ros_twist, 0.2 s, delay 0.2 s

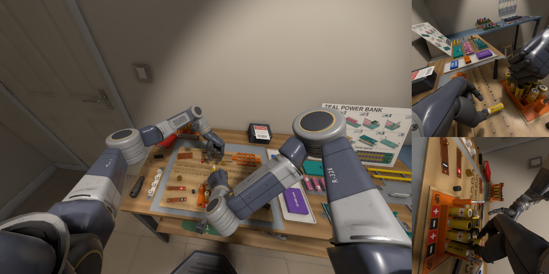R 400 -33 922, 45 -50 -74, 74 67 0, 4, tips 15 34 124, 16 60 125, 7 45 63, -10 43 56, -22 42 51. L 521 19 925, -42 0 -91, 0 100 0, 10, tips 15 -29 124, 15 -65 125, 6 -43 74, -10 -40 66, -21 -39 60. Base. Camera 116 11 1458, 72 9 -69, 13 -99 0

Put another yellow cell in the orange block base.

right_twist: {linear: {x: 0.000, y: 0.000, z: 0.000}, angular: {x: 0.00, y: 0.00, z: 0.00}}
right_gripper: {position: 0.000}
right_thumb: {thumb_x: 0.000, thumb_y: 0.000, thumb_z: 0.000}
right_index: {index_x: 0.000, index_y: 0.000, index_z: 0.000}
right_middle: {middle_x: 0.000, middle_y: 0.000, middle_z: 0.000}
right_ring: {ring_x: 0.000, ring_y: 0.000, ring_z: 0.000}
right_little: {little_x: 0.000, little_y: 0.000, little_z: 0.000}
left_twist: {linear: {x: 0.000, y: 0.000, z: 0.000}, angular: {x: 0.00, y: 0.00, z: 0.00}}
left_gripper: {position: 0.010}
left_thumb: {thumb_x: 0.000, thumb_y: 0.000, thumb_z: 0.000}
left_index: {index_x: 0.000, index_y: 0.000, index_z: 0.000}
left_middle: {middle_x: 0.000, middle_y: 0.000, middle_z: 0.000}
left_ring: {ring_x: 0.000, ring_y: 0.000, ring_z: 0.000}
left_little: {little_x: 0.000, little_y: 0.000, little_z: 0.000}
cmd_vel: {linear: {x: 0.000, y: 0.000}, angular: {z: 0.00}}
